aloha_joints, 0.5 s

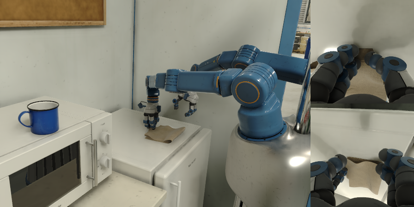R joints -47 94 -59 51 -113 -56 -44, 590 178 946, 15 27 -95, -70 -66 -29, 50, tips 0 -37 115, 16 36 117, -15 36 117. L joints 34 88 59 36 96 -85 -42, 586 343 874, -17 2 -98, 69 -71 -13, 7, tips 0 15 115, 15 -15 118, -16 -13 120. Torso joints 290. Camera -715 722 1426, 91 -27 -31, -27 -96 5
[0.588, 1.528, 1.031, 0.635, 1.674, -1.479, -0.725, 0.06, 0.000, 0.015, 0.115, 0.015, -0.015, 0.118, -0.016, -0.013, 0.120, -0.823, 1.642, -1.035, 0.884, -1.964, -0.970, -0.760, 0.44, 0.000, -0.037, 0.115, 0.016, 0.036, 0.117, -0.015, 0.036, 0.117, 0.290]

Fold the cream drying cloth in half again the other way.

[0.525, 1.561, 1.000, 0.521, 1.658, -1.531, -0.767, 0.00, 0.000, 0.009, 0.116, 0.016, -0.006, 0.119, -0.016, -0.005, 0.119, -0.822, 1.643, -1.035, 0.880, -1.964, -0.971, -0.758, 0.44, 0.000, -0.038, 0.115, 0.015, 0.036, 0.117, -0.015, 0.036, 0.117, 0.290]
